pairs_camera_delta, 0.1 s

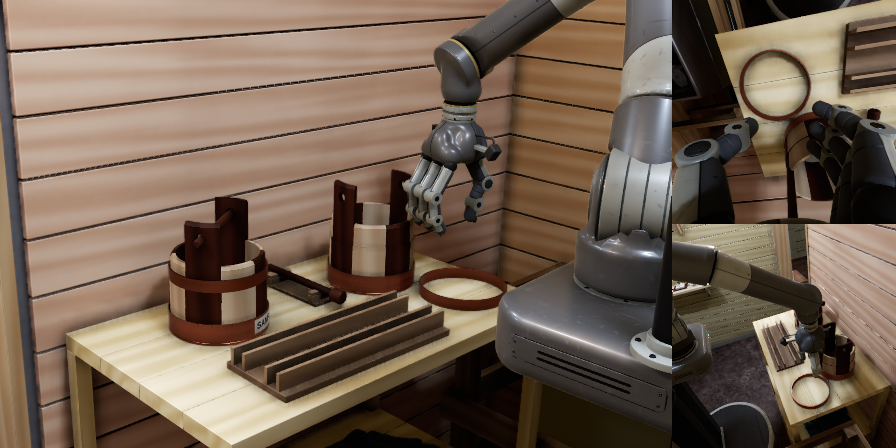R 206 -17 1613, -4 94 34, -85 14 -50, 69, tips 0 -47 176, 30 45 178, 0 45 178, -30 45 178. Base. Camera 630, 2 -95 -31

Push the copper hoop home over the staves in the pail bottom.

position x=+17 y=+45 z=+9 rotation rx=-0.8 ry=-3.1 rz=-1.7 grip=+1 thumb thumb_x=+0 thumb_y=+0 thumb_z=+0 index index_x=+0 index_y=+0 index_z=+0 middle middle_x=+0 middle_y=+0 middle_z=+0 ring ring_x=+0 ring_y=+1 ring_z=+0 | base forward=+0 left=+0 turn_left=+0.0
